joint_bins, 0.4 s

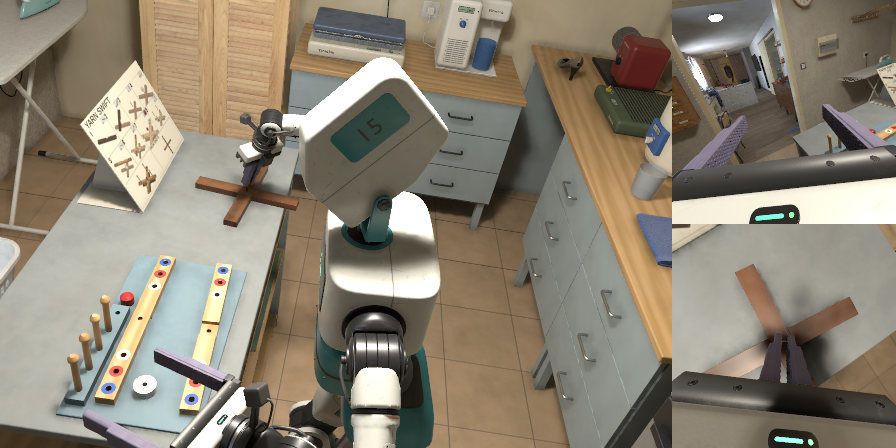R joints 93 103 -95 104 -107 75 50, 358 -631 58, 24 -26 -94, -73 -68 0, 8. L joints -6 56 64 123 -77 68 -16, 416 405 406, 90 -43 -7, -44 -89 -10, 128. Torso joints 351. Base. Camera 223 953 1151, -7 -79 -61, -99 -1 13

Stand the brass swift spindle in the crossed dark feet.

128 128 128 128 128 128 128 59 128 128 128 128 128 128 128 255 128 128 128 128
